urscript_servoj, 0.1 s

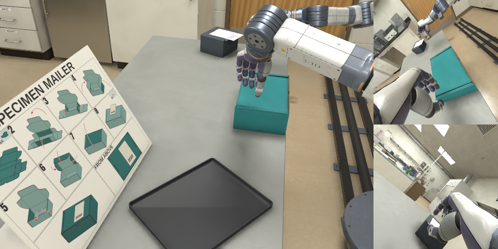R joints 37 52 -45 115 -10 -60 67, 649 -284 915, 68 -16 -72, 72 -6 69, 14, tips 15 26 124, 15 68 125, 6 43 73, -10 40 66, -21 39 59. L joints 82 34 -70 63 108 -81 -58, 646 169 928, 0 -1 -100, -8 100 -1, 27, tips 16 -27 124, 21 -68 125, 4 -70 125, -13 -72 122, -28 -74 109. Torso joints 597. Base. Camera 715 996 1374, 11 -81 -57, -99 -14 0
servoj([0.6509, 0.9073, -0.7817, 2.0072, -0.1674, -1.0522, 1.1678]) # right
rq_move(217) # right
set_thumb([0.015, 0.026, 0.124]) # right
set_index([0.015, 0.068, 0.125]) # right
set_middle([0.006, 0.043, 0.073]) # right
set_ring([-0.010, 0.040, 0.066]) # right
set_little([-0.021, 0.039, 0.059]) # right
servoj([1.4361, 0.5881, -1.2147, 1.0940, 1.8915, -1.4170, -1.0174]) # left
rq_move(183) # left
set_thumb([0.016, -0.027, 0.124]) # left
set_index([0.021, -0.068, 0.125]) # left
set_middle([0.004, -0.070, 0.125]) # left
set_ring([-0.013, -0.072, 0.122]) # left
set_little([-0.028, -0.074, 0.109]) # left
set_torso([0.597])
set_base([0.000, 0.000, 0.0000])

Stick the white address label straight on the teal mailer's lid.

servoj([0.5977, 0.8501, -0.7609, 1.9931, -0.3426, -1.1976, 1.2571]) # right
rq_move(230) # right
set_thumb([0.015, 0.028, 0.124]) # right
set_index([0.015, 0.065, 0.125]) # right
set_middle([0.006, 0.043, 0.074]) # right
set_ring([-0.010, 0.040, 0.065]) # right
servoj([1.4383, 0.5863, -1.2160, 1.0917, 1.8897, -1.4180, -1.0156]) # left
rq_move(165) # left
set_thumb([0.015, -0.022, 0.125]) # left
set_index([0.021, -0.071, 0.125]) # left
set_middle([0.004, -0.071, 0.125]) # left
set_base([0.000, 0.000, -0.0002])
